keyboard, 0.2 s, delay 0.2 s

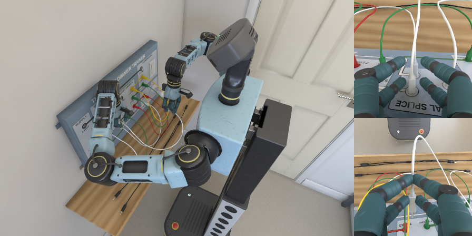R 5 710 706, -6 99 -12, -44 -14 -89, 0, tips 19 -6 131, 19 5 132, -19 10 131, -19 -12 131. L -231 743 655, 0 99 15, -45 14 -88, 21, tips 18 19 131, 19 -18 131, -19 -18 131, -19 19 131. Base. Camera 1016, 3 74 68, 100 -5 0

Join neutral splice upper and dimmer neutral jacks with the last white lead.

L> d2 r12 s3 x1
